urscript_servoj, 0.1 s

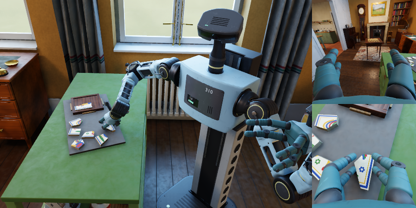R joints -7 71 -19 127 -150 108 39, 324 -448 807, -1 -63 -78, -100 0 1, 32, tips 19 -24 130, 19 24 130, -19 27 131, -19 -27 131. L joints 16 41 62 130 -80 92 -100, 361 372 1241, 85 -52 -7, -52 -85 -7, 112, tips 19 66 131, 19 -66 131, -19 -66 131, -19 66 131. Torso joints 648. Base. Camera 872 533 1644, -57 -62 -54, -75 67 2
servoj([-0.1175, 1.2349, -0.3370, 2.2243, -2.6266, 1.8885, 0.6800]) # right
rq_move(181) # right
set_thumb([0.019, -0.024, 0.130]) # right
set_index([0.019, 0.024, 0.130]) # right
set_middle([-0.019, 0.027, 0.131]) # right
set_ring([-0.019, -0.027, 0.131]) # right
servoj([0.2841, 0.7180, 1.0809, 2.2745, -1.3912, 1.6104, -1.7501]) # left
rq_move(0) # left
set_thumb([0.019, 0.066, 0.131]) # left
set_index([0.019, -0.066, 0.131]) # left
set_middle([-0.019, -0.066, 0.131]) # left
set_ring([-0.019, 0.066, 0.131]) # left
set_torso([0.648])
set_base([0.000, 0.000, 0.0000])

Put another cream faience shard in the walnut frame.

rq_move(191) # right
set_thumb([0.019, -0.022, 0.131]) # right
set_index([0.019, 0.021, 0.130]) # right
set_middle([-0.019, 0.021, 0.130]) # right
set_ring([-0.019, -0.021, 0.130]) # right
set_base([0.000, 0.000, -0.0003])
